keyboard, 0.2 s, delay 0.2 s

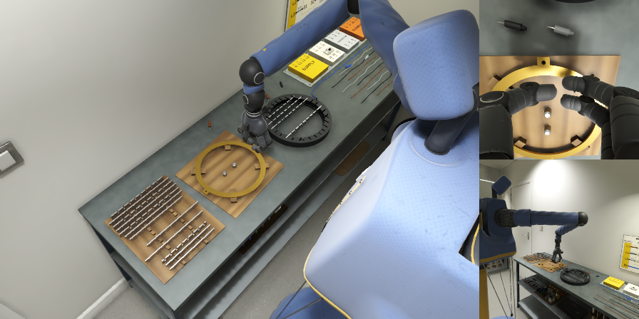R 57 1158 979, 3 100 -1, 74 -3 -68, 5, tips 0 -15 159, 15 13 160, -15 13 160. Camera 1233, 0 79 62, 100 0 0

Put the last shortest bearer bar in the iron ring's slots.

> a25 s40 l1 x1
